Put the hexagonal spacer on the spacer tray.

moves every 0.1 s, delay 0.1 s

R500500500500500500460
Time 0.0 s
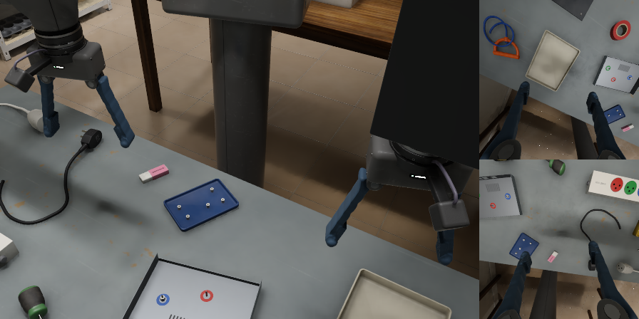C542 R435618396500600500402500520124e370559448 L547617338500600500402500520124e603569397

R504502494500497500460
R510506485500492500460
R518511473500486500500
R524516463500482500460
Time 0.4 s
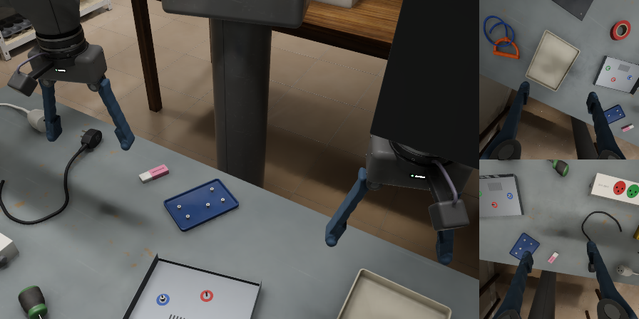C542 R438620393500600500401500514092e373560445 L547617338500600500402500520124e603569397

R529520455500479500460
R532523451499477500460
R533527449499476500460
R534529449499476500465e552532470
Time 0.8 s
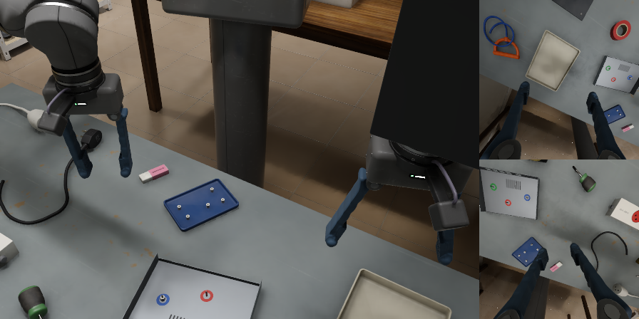C542 R447626378500600501400500490035e386567434 L547617338500600500402500520124e603568397

R533531449499476500500
R533533450499476500500
R532536451498476500500
R531539453498476500500
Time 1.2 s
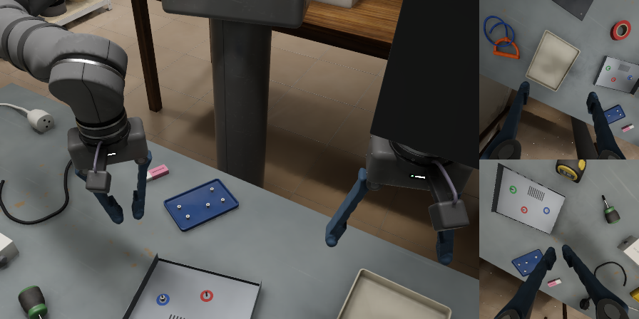C542 R457636363500600502406501465014e404576426 L547617338500600500402500520124e603568397

R528540457498476500500
R525540462498476500500
R519538470498477500500
R514533478498479500500
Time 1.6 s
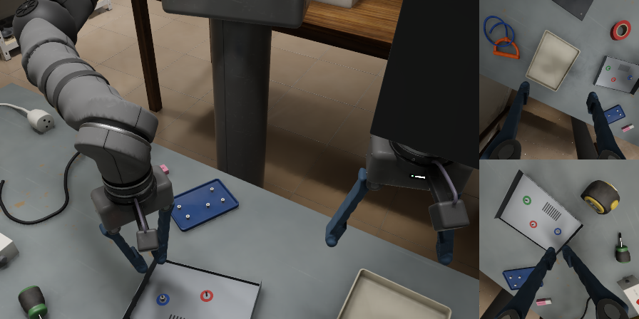C542 R466648350501600502418501442014e423582421 L547617338500600500402500520124e603568397

R508526486498484500500
R505517491
R502509495
hold
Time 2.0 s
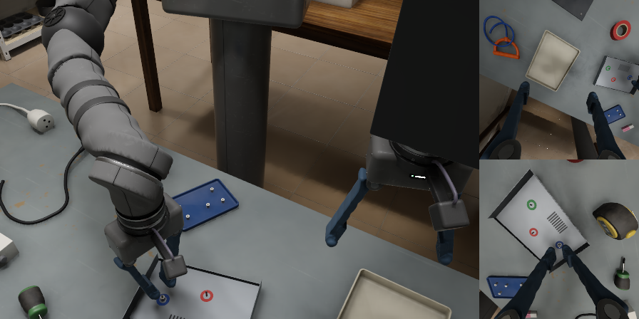C542 R468655347500600501427501432014e430584421 L547617338500600500402500520124e603568397

hold
hold
R500502499
R500508499
R500515499499500501500
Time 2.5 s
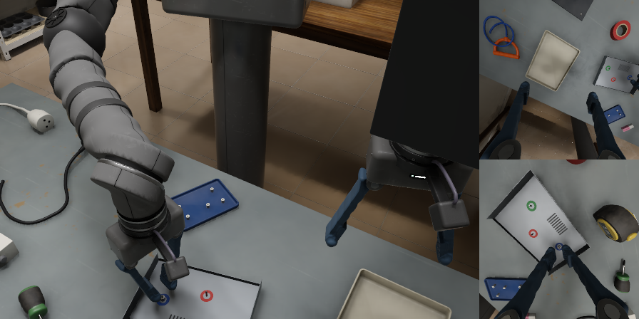C542 R468656346500600500427500431014e431584421 L547617338500600500402500520124e603569397

R499519499
R500519500
R500515499
R500512500
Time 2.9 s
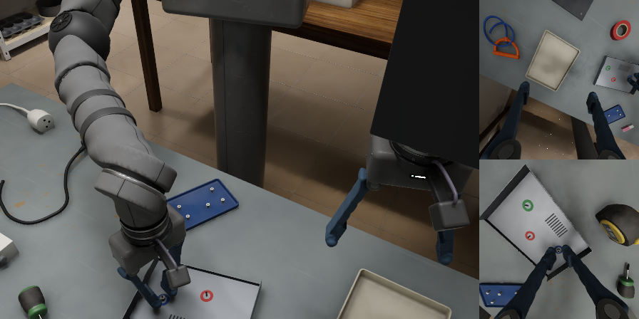C542 R468661346500600500427499431014e433587421 L547617338500600500402500520124e603569397

hold
hold
hold
R500501500500500500492
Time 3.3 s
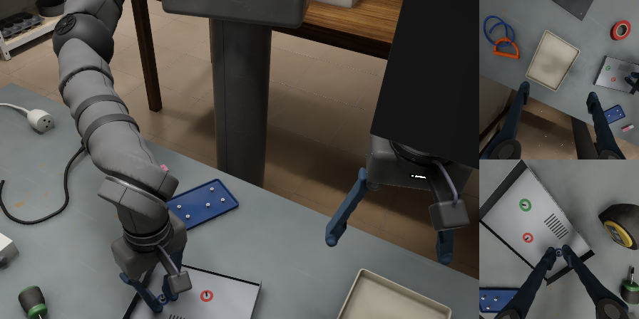C542 R468663346500600499427499431014e433587422 L547617338500600500402500520124e603568397

hold
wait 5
R500499500
R500496500
R500493500
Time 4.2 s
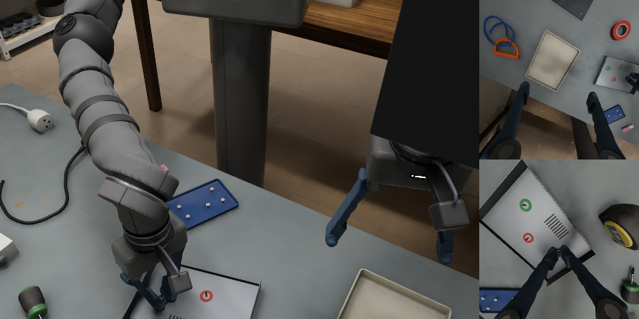C542 R468663346500600499427499431006e433587422 L547617338500600500402500520124e603569397

R500490500
R500488500
R500486500
R500485500
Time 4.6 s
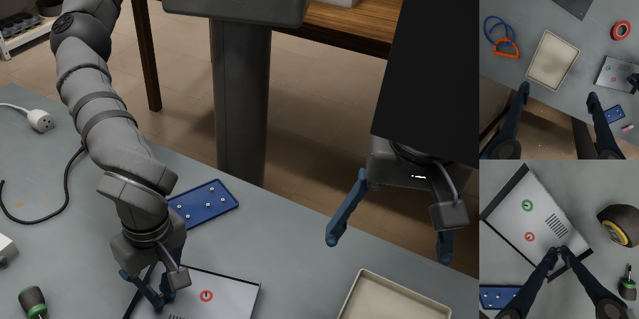C542 R468661346500600499427499431006e432586421 L547617338500600500402500520124e603569397

R500485500
R500488500
hold
R500497500
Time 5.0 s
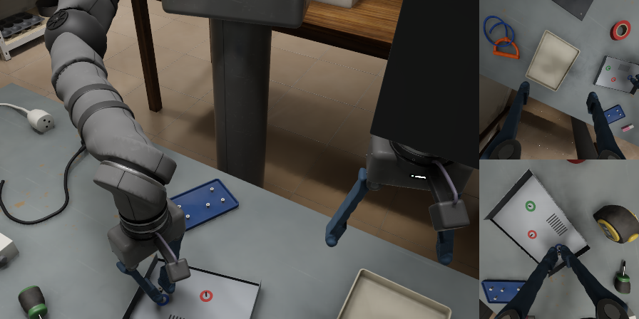C542 R468656346500600499427499431006e430585421 L547617338500600500402500520124e603569397

hold
hold
R502495511
R504490525
R506487542
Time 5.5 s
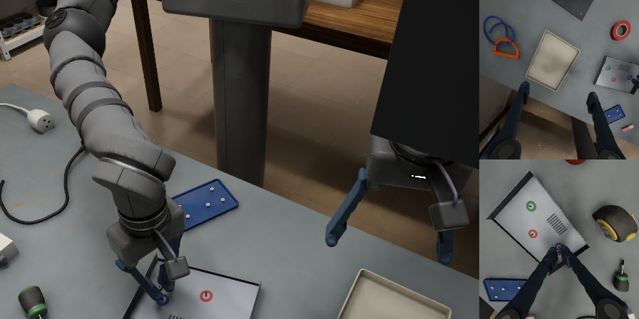C542 R468655347500600499427499431006e427585422 L547617338500600500402500520124e603569397

R508488556e451508514
R510492566
R511497573
R511502575
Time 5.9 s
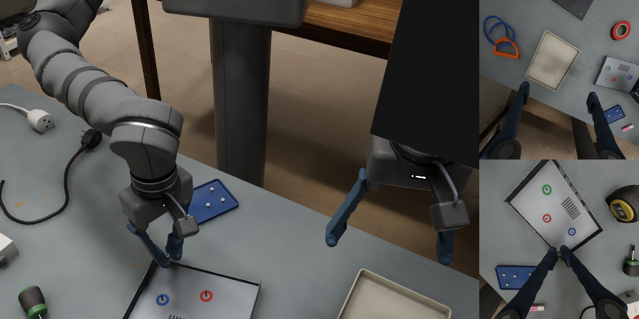C542 R470651361499600498427498431006e415588425 L547617338500600500402500520124e603569397

R512506575
R511511572
R510515566e481513515
R508519555
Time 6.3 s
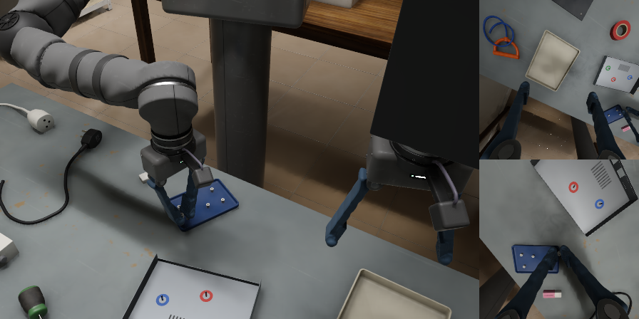C542 R474653386499600498427498431006e402591431 L547617338500600500402500520124e603569397

R507520543
R504518528
R503513516
R501508508
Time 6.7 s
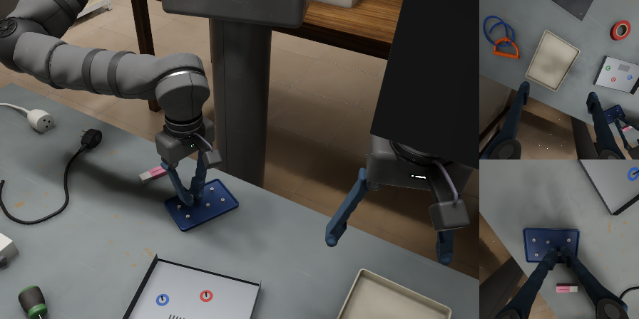C542 R476659399500600499427499431006e400595435 L547617338500600500402500520124e603569397

hold
hold
hold
hold
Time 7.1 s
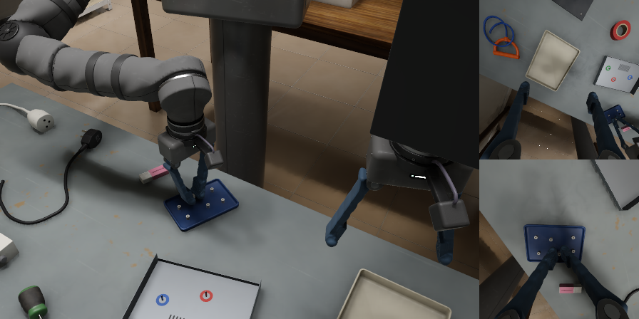C542 R476660401500600499427499431006e400596435 L547617338500600500402500520124e603568397

R500501500501500500500
R501503501
R501505502501500499500
R501506503
R500507502
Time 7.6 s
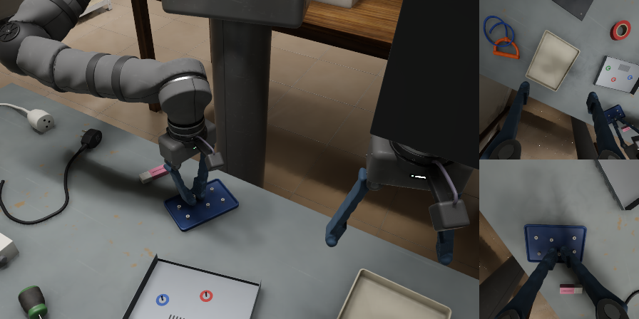C542 R477661401500600500427500431006e400597435 L547617338500600500402500520124e603568397

R500507501
R500506500
hold
hold
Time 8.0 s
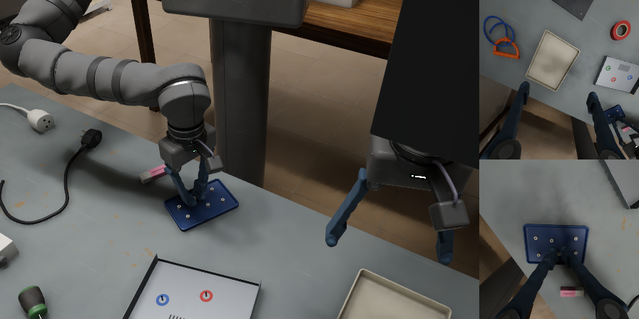C542 R477663402500600500427501431006e400598436 L547617338500600500402500520124e603568397

hold
hold
R500500500500499500507
hold
R500499500
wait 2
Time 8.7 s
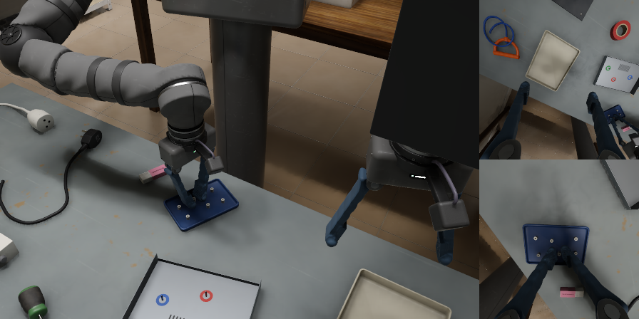C542 R477663402500600500428501431013e400598436 L547617338500600500402500520124e603569397

hold
R500497500
R500492500
R500481500
R500469500
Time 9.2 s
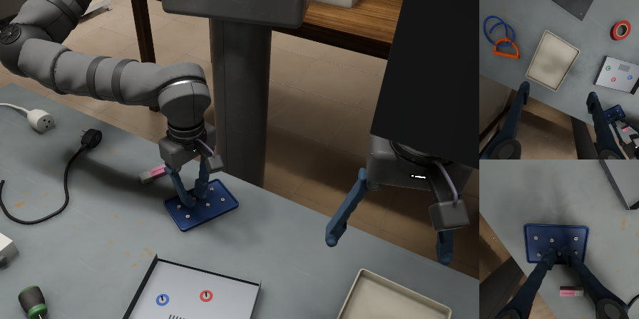C542 R477662402500600500428501431013e400597436 L547617338500600500402500520124e603569397

R500459500e496473488
R500453500e496468487
R500453500e497467488
R500458500
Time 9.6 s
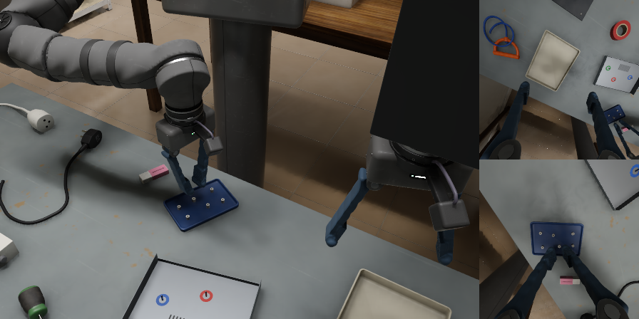C542 R477649401501600500428500431013e398587432 L547617338500600500402500520124e603569397

R500469500
R500481500
hold
R500497500
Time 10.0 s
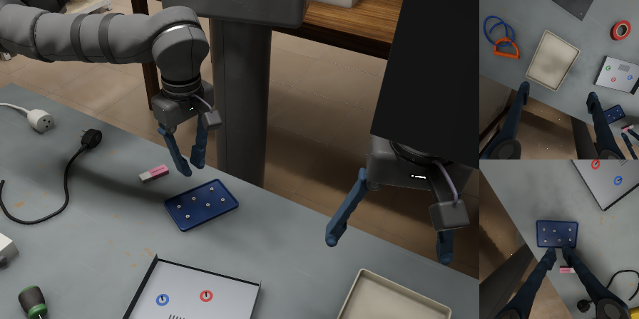C542 R477640401500600500428500431013e398581430 L547617338500600500402500520124e603568397

hold
hold
hold
hold
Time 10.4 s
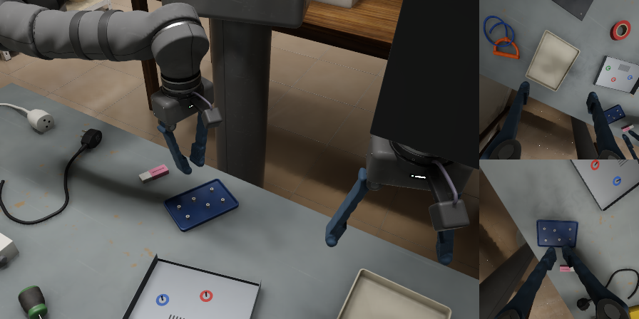C542 R477639401500600500428501431013e398580430 L547617338500600500402500520124e603568397

hold
hold
hold
hold
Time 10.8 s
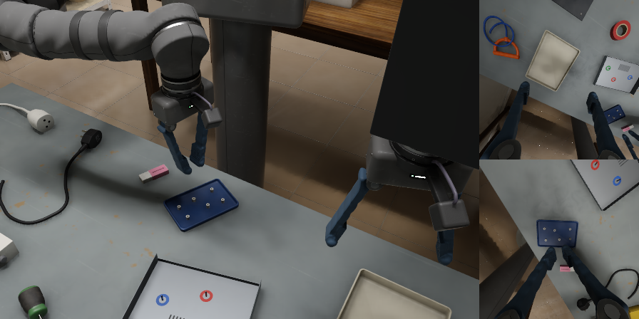C542 R477639401500600500428501431013e398580430 L547617338500600500402500520124e603569397

hold
hold
hold
hold
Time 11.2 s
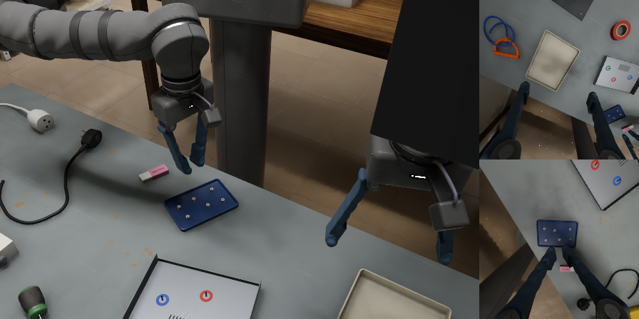C542 R477639401500600500428501431013e398580430 L547617338500600500402500520124e603569397

done
